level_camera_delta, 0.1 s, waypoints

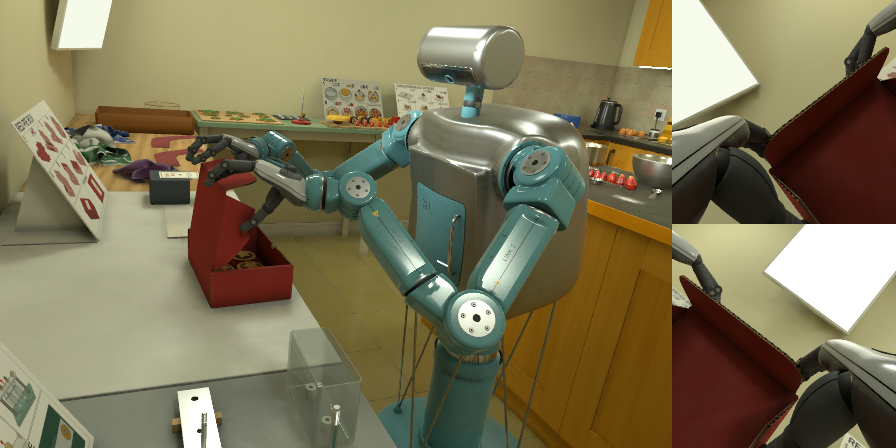R -245 261 1039, -50 61 -61, -38 -79 -48, 85, tips 13 -3 125, 21 95 127, 4 98 125. L -161 264 860, -79 62 -1, 62 79 0, 86, tips 14 3 125, 21 -98 125, 4 -98 125. Base. Camera 458, 3 31 95, 100 -10 0

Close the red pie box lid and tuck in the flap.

R510520500505486495498t502501500i500505498m500498500 L510520510500514493486t501491501i500506501m500504500 B500500500
